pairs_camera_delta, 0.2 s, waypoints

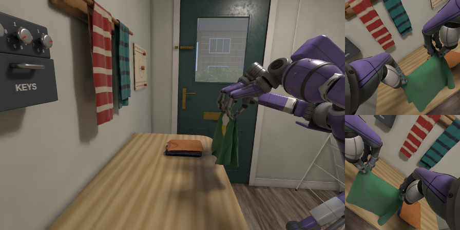R 249 -25 844, -19 97 15, -98 -18 -9, 0, tips 13 43 122, 22 56 125, 5 59 126, -12 52 122. L 242 3 717, -17 92 34, 96 23 -15, 0, tips 17 -42 123, 16 -58 126, 4 -55 124, -13 -50 122. Base. Camera 449, 2 -98 -21

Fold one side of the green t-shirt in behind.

R: position x=+7 y=+0 z=-1 grip=-1 thumb thumb_x=+6 thumb_y=+23 thumb_z=-11 index index_x=-3 index_y=-16 index_z=-7 middle middle_x=+0 middle_y=-9 middle_z=-5 ring ring_x=+0 ring_y=+1 ring_z=+0 | L: position x=+7 y=+0 z=-1 rotation rx=-0.1 ry=+0.1 rz=-0.5 thumb thumb_x=+1 thumb_y=-25 thumb_z=-12 index index_x=+4 index_y=+20 index_z=-8 middle middle_x=+0 middle_y=+7 middle_z=-3 ring ring_x=+0 ring_y=+0 ring_z=+0 | base forward=+0 left=+0 turn_left=+0.0
